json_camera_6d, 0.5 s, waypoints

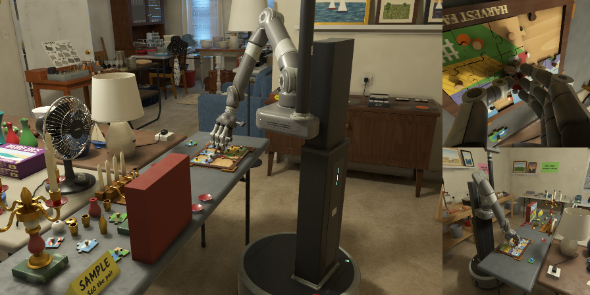R -1 -9 1993, -27 96 2, -56 -14 -82, 9, tips 0 -16 176, 30 15 178, 0 16 178, -30 16 178. Base. Camera 722, -2 -94 -34
{"arm": {"position": [-0.001, -0.009, 1.993], "rotation": [0.781, 0.236, -0.578, -0.562, -0.140, -0.815], "gripper": 0.009, "thumb": [0.000, -0.016, 0.176], "index": [0.030, 0.015, 0.178], "middle": [0.000, 0.016, 0.178], "ring": [-0.030, 0.016, 0.178]}, "base": [0.000, 0.000, 0.000]}

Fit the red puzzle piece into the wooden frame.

{"arm": {"position": [-0.003, -0.029, 1.970], "rotation": [0.833, 0.204, -0.514, -0.515, -0.053, -0.855], "gripper": 0.000, "thumb": [0.000, -0.014, 0.175], "index": [0.030, 0.014, 0.177], "middle": [0.000, 0.014, 0.177], "ring": [-0.030, 0.015, 0.177]}, "base": [0.000, 0.000, 0.000]}
